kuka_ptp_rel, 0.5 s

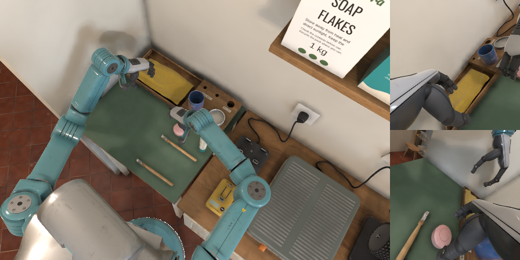R joints 89 23 -82 83 81 -56 0, 565 -10 64, 0 0 -100, 51 86 0, 86, tips 15 -4 125, 22 97 126, 4 98 126. L joints 74 16 -24 75 39 -94 -1, 651 174 162, -1 1 -100, -90 43 1, 62, tips 15 -8 124, 21 -85 125, 4 -86 125. Torso joints 278. Base. Camera 154 -203 1106, 37 11 -92, 35 -93 3

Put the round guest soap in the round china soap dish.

R: PTP_REL {A1 -0.99, A2 -0.23, A3 -0.51, A4 -0.54, A5 -0.37, A6 1.07, A7 -0.91}
R: GRIP(85.0)
R: SET_thumb({thumb_x 0.0, thumb_y 1.5, thumb_z 0.0})
R: SET_index({index_x 0.0, index_y -1.6, index_z 0.0})
R: SET_middle({middle_x 0.0, middle_y -2.1, middle_z 0.0})
L: GRIP(62.2)
